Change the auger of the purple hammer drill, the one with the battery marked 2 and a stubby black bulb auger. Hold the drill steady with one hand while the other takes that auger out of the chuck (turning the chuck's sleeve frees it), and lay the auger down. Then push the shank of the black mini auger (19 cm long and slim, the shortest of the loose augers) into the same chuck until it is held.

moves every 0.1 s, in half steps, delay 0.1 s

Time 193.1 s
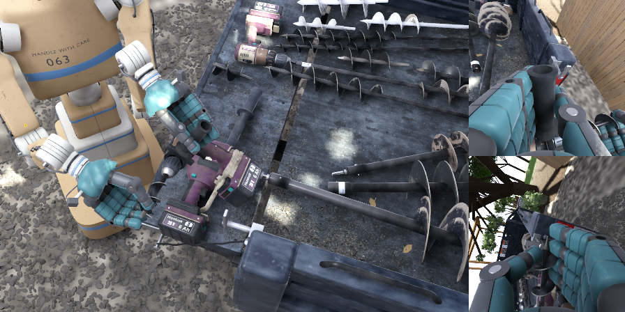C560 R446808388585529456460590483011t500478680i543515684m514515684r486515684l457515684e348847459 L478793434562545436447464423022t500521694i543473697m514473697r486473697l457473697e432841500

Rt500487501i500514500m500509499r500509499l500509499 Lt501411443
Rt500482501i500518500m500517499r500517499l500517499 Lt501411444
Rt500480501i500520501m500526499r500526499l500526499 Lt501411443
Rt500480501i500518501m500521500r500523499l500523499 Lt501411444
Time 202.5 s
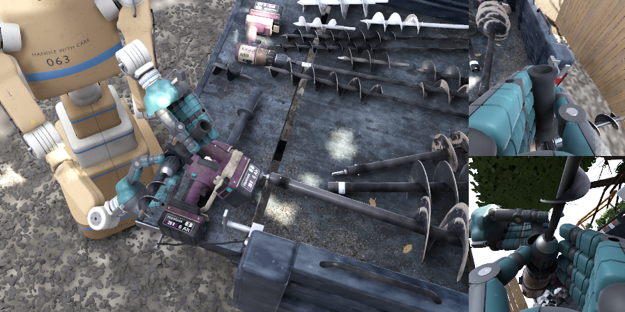C560 R457822422574439529565551443042t500463680i543531684m514531684r486531684l457531684e353849466 L478793434561546436446464423022t500521694i543473697m514473697r486473697l457473697e433841500

R494490508 Lt501411443i499561477m499561477r501561476l501561476
Lt501411444i499561477m499561477r501561476l501561476
Rt500516496i500492498m500492498r500492498l500492498 Lt501411443i499561477m499561477r501561476l501561476
Rt500507498i500497499m500496499r500497499l500497499 Lt501411444i499561477m499561477r501561476l501561476
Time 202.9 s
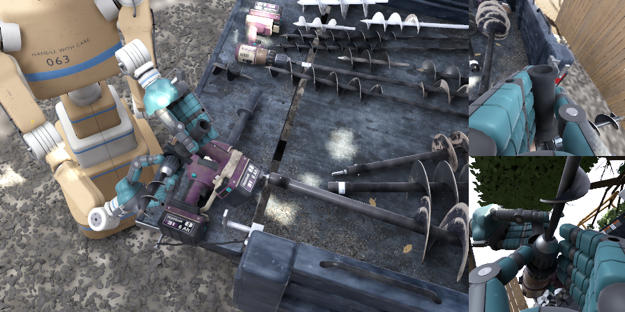C560 R457822422574439529564551443042t500463680i543531684m514531684r486531684l457531684e353849466 L477793434561546436446464424022t500521694i543473697m514473697r486473697l457473697e433841500

Rt500499500i500501500m500501500r500501500l500501500 Lt501411443i499561477m499561477r501561476l501561476
Ri500501500m500501500r500501500l500501500 Lt501411444i499561477m499561477r501561476l501561476
Rt500498500i500501500m500501500r500501500l500501500 Lt501411443i499561477m499561477r501561476l501561476
Rt500497500i500501500m500502500r500501500l500501500 Lt501411444i499561477m499561477r501561476l501561476
Rt500495500i500504500m500504500r500504500l500504500 Lt501411443i499561477m499561477r501561476l501561476
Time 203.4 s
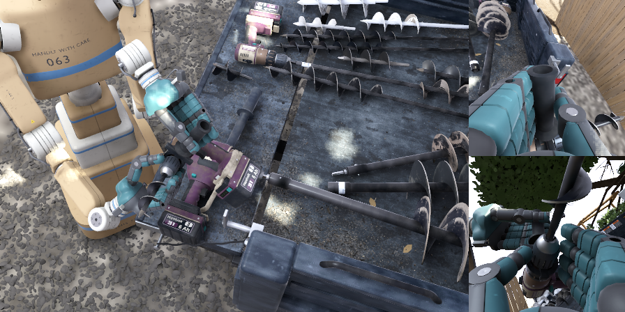C560 R457822422574439529564551443046t500462680i543533684m514533684r486533684l457533684e353849466 L478793434561546436447464423022t500521694i543473697m514473697r486473697l457473697e433841500

Rt500493501i500507500m500509500r500507500l500507500 Lt501411444i499561477m499561477r501561476l501561476
Rt500496501m500509500 Lt501411443i499561477m499561477r501561476l501561476
Rm500507500 Lt501411444i499561477m499561477r501561476l501561476
Rm500503499 Lt501411443i499561477m499561477r501561476l501561476
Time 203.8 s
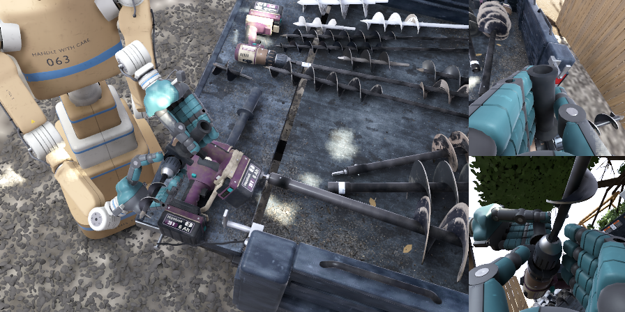C560 R457821423574439530565550443058t500456680i543540684m514540684r486540684l457540684e353849466 L478793434562546436447465423022t500521694i543473697m514473697r486473697l457473697e432841500

R496496504m500501500 Lt501411444i499561477m499561477r501561476l501561476
R498498504m500500499 Lt501411443i499561477m499561477r501561476l501561476
R496498504503504510500 Lt501411444i499561477m499561477r501561476l501561476
R494494506509506524500 Lt501411443i499561477m499561477r501561476l501561476
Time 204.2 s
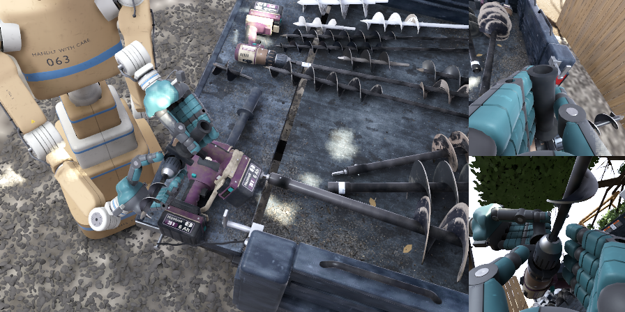C560 R458822423574439530565550443059t500456681i543541684m514541684r486541684l457541684e353849465 L478793434562545436447465423022t500521694i543473697m514473697r486473697l457473697e432841500

R490492507510508531500 Lt501411444i499561477m499561477r501561476l501561476
R490490507510510533500 Lt501411443i499561477m499561477r501561476l501561476
R492492506510510533500 Lt501411444i499561477m499561477r501561476l501561476
R494490506510510531500 Lt501411443i499561477m499561477r501561476l501561476
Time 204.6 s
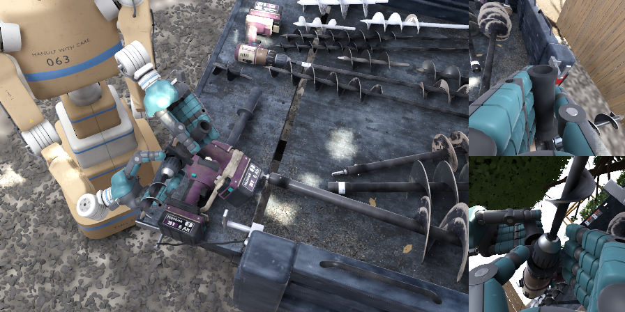C560 R457821423588457520546569444059t500456681i543541684m514541684r486541684l457541684e346859476 L478793434563545436447465423022t500521694i543473697m514473697r486473697l457473697e432841500

R494490504510508531500 Lt501411444i499561477m499561477r501561476l501561476
R494490504510508531500 Lt501411443i499561477m499561477r501561476l501561476
R494490506510510531500 Lt501411444i499561477m499561477r501561476l501561476
R496488506510510531500 Lt501411443i499561477m499561477r501561476l501561476
